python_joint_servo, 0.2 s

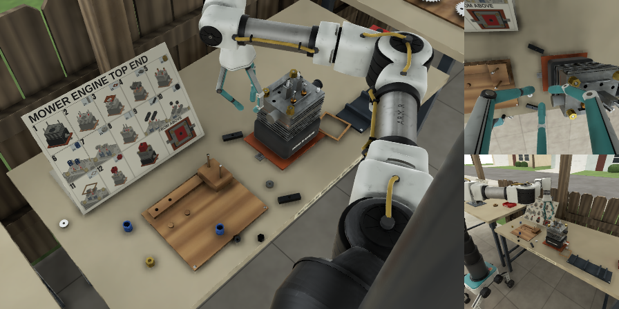R joints 86 73 -86 97 86 -101 155, 489 -546 211, -17 -12 -98, -64 -74 20, 31, tips 0 -22 199, 19 11 200, -19 11 200. Torso joints 402. Base. Camera 8 103 1024, 40 -48 -79, -77 -64 0
arm.servo_j([1.507, 1.266, -1.509, 1.688, 1.499, -1.764, 2.707])
arm.gripper.move(0.031)
arm.move_thumb(0.000, -0.022, 0.199)
arm.move_index(0.019, 0.011, 0.200)
arm.move_middle(-0.019, 0.011, 0.200)
torso.move(0.402)
base.move(0.000, 0.000, 0.000)

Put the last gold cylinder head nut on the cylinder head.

arm.servo_j([1.454, 1.251, -1.512, 1.868, 1.510, -1.688, 2.676])
arm.move_thumb(0.000, -0.023, 0.200)
arm.move_index(0.019, 0.010, 0.200)
arm.move_middle(-0.020, 0.011, 0.200)
